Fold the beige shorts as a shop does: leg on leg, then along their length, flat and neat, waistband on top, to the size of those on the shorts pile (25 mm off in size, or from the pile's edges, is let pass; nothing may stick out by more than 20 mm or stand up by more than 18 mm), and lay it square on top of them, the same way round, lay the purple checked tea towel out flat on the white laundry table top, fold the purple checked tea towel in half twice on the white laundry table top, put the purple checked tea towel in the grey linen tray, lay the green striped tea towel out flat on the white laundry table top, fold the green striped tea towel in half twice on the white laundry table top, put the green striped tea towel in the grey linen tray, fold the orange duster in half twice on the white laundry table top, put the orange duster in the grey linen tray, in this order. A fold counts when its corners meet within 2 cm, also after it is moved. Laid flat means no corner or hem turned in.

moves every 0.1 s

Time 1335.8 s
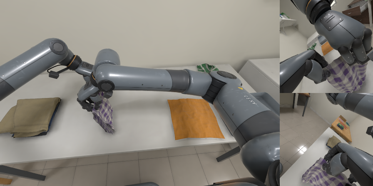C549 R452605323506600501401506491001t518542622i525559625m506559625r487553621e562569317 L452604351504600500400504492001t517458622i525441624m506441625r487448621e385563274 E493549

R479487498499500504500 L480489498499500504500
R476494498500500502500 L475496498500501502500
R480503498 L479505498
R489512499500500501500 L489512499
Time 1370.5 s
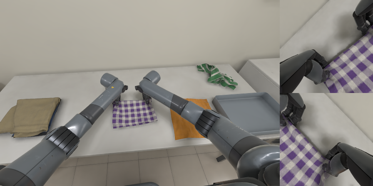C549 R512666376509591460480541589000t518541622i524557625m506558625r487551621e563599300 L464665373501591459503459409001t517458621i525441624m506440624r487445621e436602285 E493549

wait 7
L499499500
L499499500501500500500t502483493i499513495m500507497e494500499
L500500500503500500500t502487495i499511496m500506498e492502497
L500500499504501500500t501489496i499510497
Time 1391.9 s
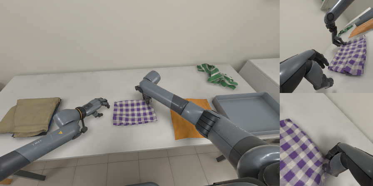C549 R512666376509591461480540589000t518541622i524557625m506558624r487551621e564599300 L447654352528590534445544429040t517480623i526425625m506423625r485423621e383590245 E493549

L489505496506514496500t500496500i500503500m500502500r500502500
L491506498506514496500t500502500i500499500m500502500
L493507500505514495500t500501500i500501500r500502500
L496509500504515495500t500501500m500502500
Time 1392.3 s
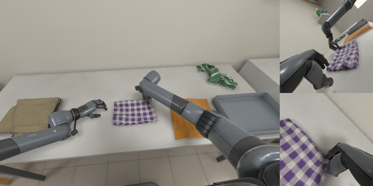C549 R512666376509591461480540589000t518541622i524557625m506558624r487551621e564599300 L444657351541584534435554446039t517481624i526426625m506425624r485425621e379576257 E493549

L497511500503515495500m500502500r500502500
L498512500502513495500t500496500i500502500m500501500
L499512499502511496500t500499500i500501500m500501500
L500509499502509497500t500496500i500502500m500501500
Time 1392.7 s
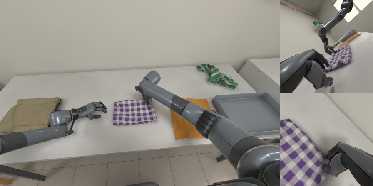C549 R512666376509591461480540589000t518541622i524557625m506558624r487551621e564599300 L443662350552580529430560461036t517479624i526427625m506426624r485426621e385578267 E493549

L500506500501506498500t500501500i500499500
L500503500501503499500
Li500499500
hold
hold
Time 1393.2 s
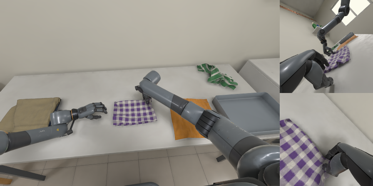C549 R512666376509591461480541589000t518541622i524557625m506558624r487551621e564599300 L443663351555579528429561465036t517480624i526426625m506427624r485426621e387580269 E493549

L502497500499497501500
L504494499497494502500
L506490498496491504500
L508487498496488505500m500499500
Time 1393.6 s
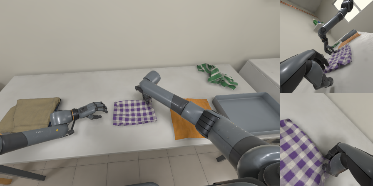C549 R512666376509591460480541589000t518541622i524557625m506558624r487551621e564599300 L444660350550582529431557456036t517480624i526426625m506427624r485426621e384577266 E493549

L508487498496487505500
L509489497495487506500
L509490498495487506500
L510491498496488506500
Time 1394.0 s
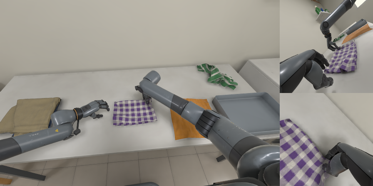C549 R512666376509591460480541589000t518541622i524557625m506558624r487551621e564599300 L448655350536588531437548439037t517480624i526427625m506426624r485426621e379577256 E493549

L509494497495488506500
L508495497495487505500
L507497499495487505500
L507499499495486504500
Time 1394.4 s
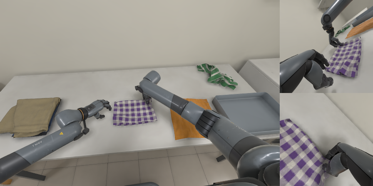C549 R512666376509591460480541589000t518541622i524557625m506558624r487551621e564599300 L451653348525592530445539427037t517480624i526427625m506426624r485426621e384593243 E493549

L508499499495486503500
L509500499495486502500
L509501499495486502500
L510501498494487502500
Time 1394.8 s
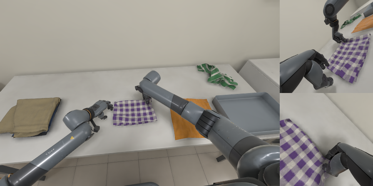C549 R512666376509591460480541589000t518541622i524557625m506558624r487551621e564599300 L455653348514596526462529412037t517480624i526427625m506426624r485426621e395607236 E493549

L510501498494487502500
L510502498494486502500
L510503498494486502500
L509503498495487502500
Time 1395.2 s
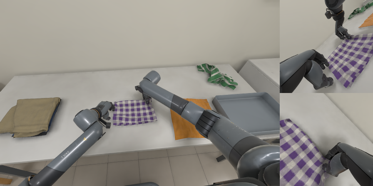C549 R512666376509591461480541589000t518541622i524557625m506558624r487551621e564599300 L459654347507598518481519404037t517480624i526427625m506426624r485426621e406615236 E493549

L509503499495487502500
L508504499494487502500
L508505500494487502500
L507507500494487502500
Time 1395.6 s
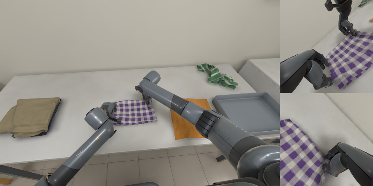C549 R512666376509591461480540589000t518541622i524557625m506558624r487551621e564599300 L462656346502599510500510401037t517480624i526427625m506426624r485426621e416620239 E493549

L505514500496491501500
L503521500
L501521500
L500515500
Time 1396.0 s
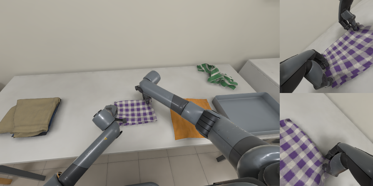C549 R512666376509591461480541589000t518541622i524557625m506558624r487551621e564599300 L463664346500600507508507401037t517480624i526427625m506426624r485426621e420621240 E493549

L500508500
hold
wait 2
Lr500502500
L499499501t500495500i500502500m500501500r501506500
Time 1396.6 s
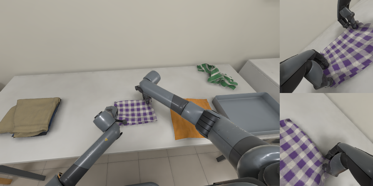C549 R512666376509591461480541589000t518541622i524557625m506558624r487551621e564599300 L463666346500600507508507401037t517480624i526427625m506426624r485427621e421621240 E493549

Lt501490498i500505499m500503499
L500500501t501484497i499509499m500505499
L500500501t502482495i499511498m500506499r500503500
L500499501t501486496i499509498m500506499
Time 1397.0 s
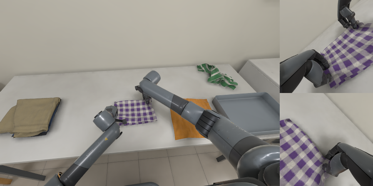C549 R512666376509591461480541589000t518541622i524557625m506558624r487551621e564599300 L463666347500600507508507401016t518465621i525435624m506431624r486432621e421621240 E493549

L499499501500500501500t501492498r500504500
Lt500498500m500503500r500504500
L500500501t499502502i500500501r500504500
L500500502t499504502r500503500
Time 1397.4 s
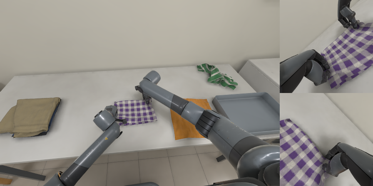C549 R512666376509591461480541589000t518541622i524557625m506558624r487551621e564599300 L463666347499600507508507401004t519458619i525440622m506435623r486436621e421621241 E493549

Lt499505502i500499501r500503500
Lt499513503i500494501m500498501r500496500
hold
Li500495501
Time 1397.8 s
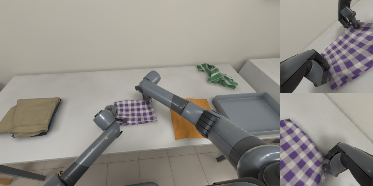C549 R512666376509591461480541589000t518541622i524557625m506558624r487551621e564599300 L463666348499600507508507401018t517469623i525435624m506434624r486435621e421621241 E493549

Lr500498500
hold
Lt500499500i500499500r500501500
L500501500t500495499i500501500r500504500
L500502501t500497500i500502500m500503500r500503500
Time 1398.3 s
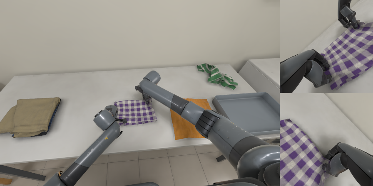C549 R512666376509591461480541589000t518541622i524557625m506558624r487551621e564599300 L463666348499600507508507401020t517470623i525433624m506434624r486436621e421621241 E493549

Li500501500m500501500r500503500
L500500501t501492498i500505499m500503499r500502500
L500500502t501485496i499508498m500504499r500503500
Lt502484495i499509498
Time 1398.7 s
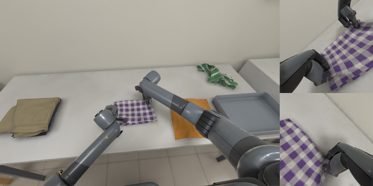C549 R512666376509591461480541589000t518541622i524557625m506558624r487551621e564599300 L463666348499600507508507401005t518460621i525440623m506438623r486439621e421621241 E493549

L499500501m500504499
L499499501t501494498i500504499m500503499r500502500
L500499501i500505499r500502500
Lt500494499m500502500r500502500
Lt500494498m500502500r500502500
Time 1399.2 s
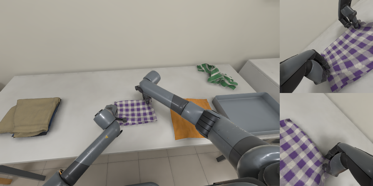C549 R512666376509591461480541589000t518541622i524557625m506558624r487551621e564599300 L463666349499600507508507401000t518456620i525441623m506441623r486442621e421621242 E493549

Lt501493498i500506498m500502500r500502500
Li499507498m500503500r500503500
Lt501493498
Li499508498
Lt501492497m500502499r500501500
Li499509497m500503499r500501500
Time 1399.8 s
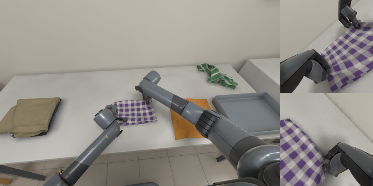C549 R512666376509591461480541589000t518541622i524557625m506558624r487551621e564599300 L463666349499600507508507401000t518456621i525442624m506444623r487445621e421621242 E493549

Lt501491496r500502500
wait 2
L500499500
L500497499
L500495499
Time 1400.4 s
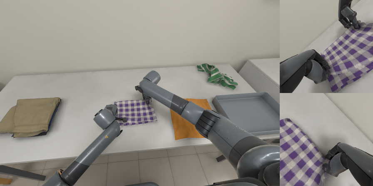C549 R512666376509591461480541589000t518541622i524557625m506558624r487551621e564599300 L463665348499600507508507401000t518456621i525442624m506444623r487447621e421621242 E493549

L500494498
L500495498
L501497497
L501498496
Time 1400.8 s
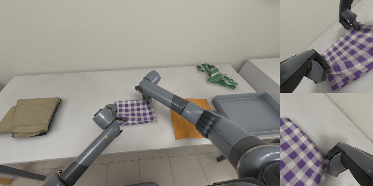C549 R512666376509591460480541589000t518541622i524557625m506558624r487551621e564599300 L463663347499600507508507401000t518456621i525442624m506444623r487447621e421621241 E493549

L501498495
L501498494
L501499494
L501499495
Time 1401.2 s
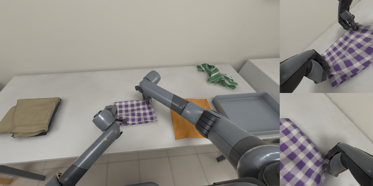C549 R512666376509591461480541589000t518541622i524557625m506558624r487551621e564599300 L463663345499600507508507401000t518456621i525442624m506444623r487447621e420621239 E493549

L501499497
L500500498
hold
L500500500
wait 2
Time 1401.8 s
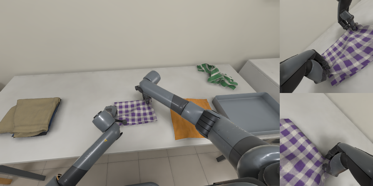C549 R512666376509591461480541589000t518541622i524557625m506558624r487551621e564599300 L464663344499600507508507401000t518456621i525442624m506444623r487447621e420621238 E493549

L500500499
L501500497
L501500496
L501500495
